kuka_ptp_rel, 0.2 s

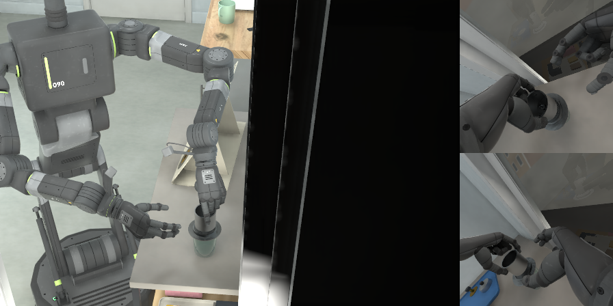R joints 43 7 -42 69 57 -27 51, 614 99 168, 6 94 -34, 100 -7 0, 77, tips 15 1 124, 24 92 125, 7 93 125, -10 40 67, -21 39 60. L joints 87 38 -98 77 70 -48 35, 623 202 154, -1 0 -100, -97 24 1, 35, tips 14 -13 124, 15 -80 125, 6 -45 62, -10 -43 56, -22 -42 51. Torso joints 381. Base. Camera 1769 -350 1311, -70 38 -60, 46 89 3

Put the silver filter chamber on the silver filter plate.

R: GRIP(76.9)
L: PTP_REL {A1 -0.18, A2 0.17, A3 -0.09, A4 0.39, A5 -0.47, A6 0.27, A7 0.17}
L: GRIP(19.7)
